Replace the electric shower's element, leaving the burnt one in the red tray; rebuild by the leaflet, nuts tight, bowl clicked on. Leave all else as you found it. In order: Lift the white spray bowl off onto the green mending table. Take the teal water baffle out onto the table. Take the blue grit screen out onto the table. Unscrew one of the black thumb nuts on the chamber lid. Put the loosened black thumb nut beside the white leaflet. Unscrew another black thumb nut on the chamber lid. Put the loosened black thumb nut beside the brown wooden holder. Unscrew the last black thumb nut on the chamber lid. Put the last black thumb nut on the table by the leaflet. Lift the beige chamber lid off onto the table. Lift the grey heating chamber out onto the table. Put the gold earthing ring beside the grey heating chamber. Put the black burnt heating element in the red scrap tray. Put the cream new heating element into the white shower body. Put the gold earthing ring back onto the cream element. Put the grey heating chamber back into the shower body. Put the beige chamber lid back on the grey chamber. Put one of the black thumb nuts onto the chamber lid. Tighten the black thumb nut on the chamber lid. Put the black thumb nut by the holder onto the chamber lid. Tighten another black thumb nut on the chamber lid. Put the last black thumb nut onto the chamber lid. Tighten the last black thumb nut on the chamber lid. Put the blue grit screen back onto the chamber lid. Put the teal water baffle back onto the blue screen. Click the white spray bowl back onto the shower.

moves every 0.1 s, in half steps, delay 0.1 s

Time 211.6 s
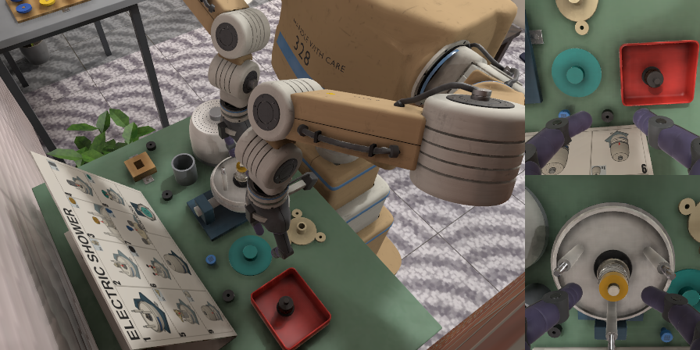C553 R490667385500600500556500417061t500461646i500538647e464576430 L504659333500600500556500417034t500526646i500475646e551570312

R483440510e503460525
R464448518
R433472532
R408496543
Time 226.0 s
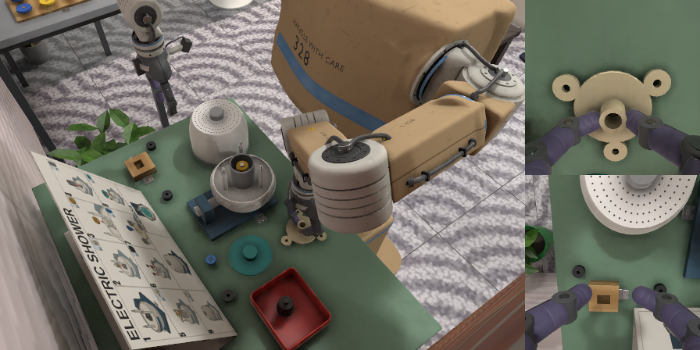C553 R446659417500600500556500417033t500475646i500524647e445570468 L523696362500600500562500422016t500517645i500485646e530594320

L502406500498502500500t500491497i500514495e526416503
L502394500498504500500t500489495i500517493e538408501
L500388502500504500500t500486494i500520491e553408499
L493388507t500484493i500522490e554416505
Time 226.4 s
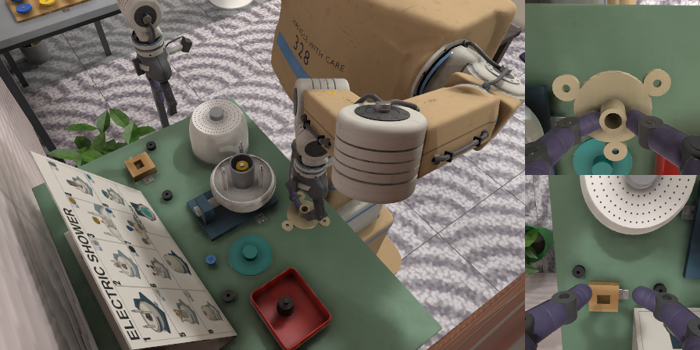C553 R446659417500600500556500417033t500475646i500524647e445569468 L523679363499600500561500421015t500517645i500485646e535580320

L480394518500504498500t500483493i500525488
L451424536500504498500t500481491i500528486
L425456555500504498500
L411482563t500481491i500528486
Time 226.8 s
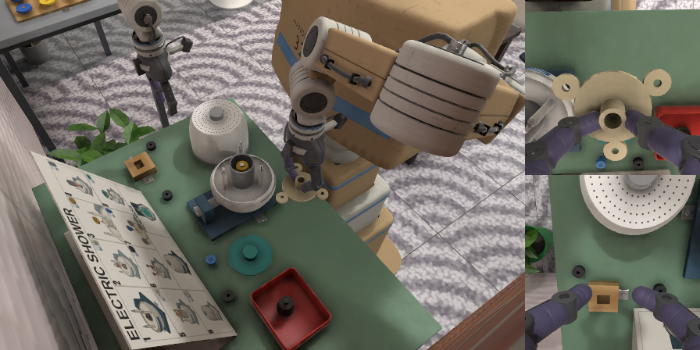C553 R446659417500600501556500417033t500475646i500524647e445570468 L515657368500600500559500419014t500516645i500485645e539564328

L409494565500502500500e444506580
L411498563500504502500e449508582
L425500555e459512573
L447512540502502502500e467518552
